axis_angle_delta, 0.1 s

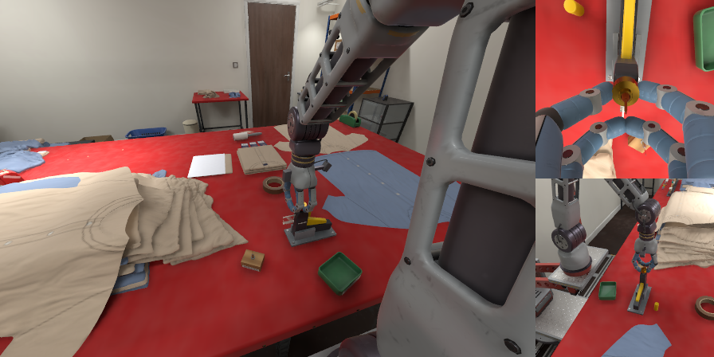R 700 -40 147, 0 0 -100, -100 -9 0, 18, tips 18 -16 146, 18 18 146, -18 5 142, -18 -5 142. Base. Camera 321 165 527, 80 -23 -55, -28 -96 0

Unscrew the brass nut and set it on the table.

position: -0.1 0.0 0.1; rotation: 0.00 0.00 1.00 4.0; gripper: 0.3; thumb: 0.0 2.5 -1.2; index: 0.0 -3.5 -1.8; middle: 0.0 -2.0 -1.3; ring: 0.0 2.0 -1.3
base: 0.0 0.0 0.0
